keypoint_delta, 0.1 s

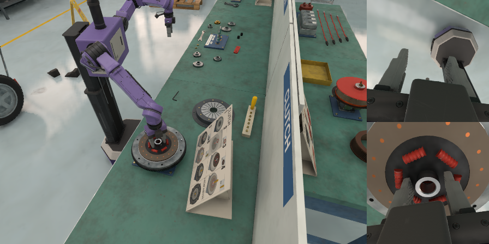R -146 832 655, -1 100 0, -88 0 -47, 50. L -121 716 1620, 0 100 0, -10 0 -99, 61. Base. Camera 927, -2 73 69, 100 2 0

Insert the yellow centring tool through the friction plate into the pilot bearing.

R500500500500500500500500500 L500500500501500511499500489 B500500500
